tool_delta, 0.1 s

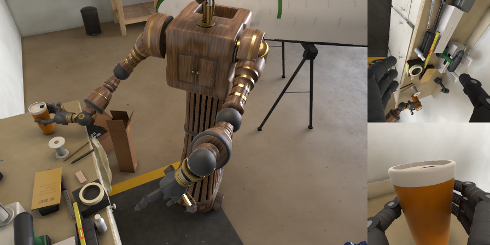R -769 1032 1093, -99 -3 10, 10 3 99, 72, tips 0 -49 144, 23 42 146, 0 41 147, -23 40 147. L -87 783 435, -60 79 -6, -63 -52 -58, 104, tips 0 61 145, 23 -60 147, 0 -60 146, -23 -60 146. Camera 1165, 0 70 71, 100 -1 0

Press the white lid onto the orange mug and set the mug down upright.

R499501500500500500503t500498500i500502500m500502500r500502500 L500501499500500500499t500500500i500499499m500500500r500499500
